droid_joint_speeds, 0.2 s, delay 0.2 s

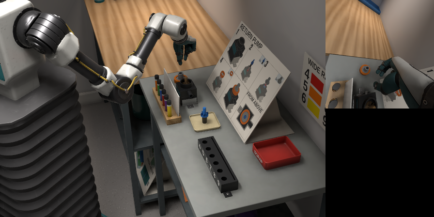R joints 29 12 94 22 -87 -14, 568 -269 146, 1 0 -100, 96 30 0, 23, tips 15 27 124, 23 66 125, 6 65 126, -10 41 66, -21 39 60. Torso joints 438. Base. Camera -806 -1241 1098, 64 51 -58, 59 -81 -6

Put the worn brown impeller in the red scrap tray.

[-0.32, 0.32, 0.13, 0.27, 0.24, 0.08, 0.77, -0.005, 0.010, -0.001, 0.000, 0.000, 0.000, 0.000, 0.008, 0.003, 0.000, 0.000, 0.000, 0.000, 0.000, 0.000, 0.000, 0.000, 0.000, 0.00]
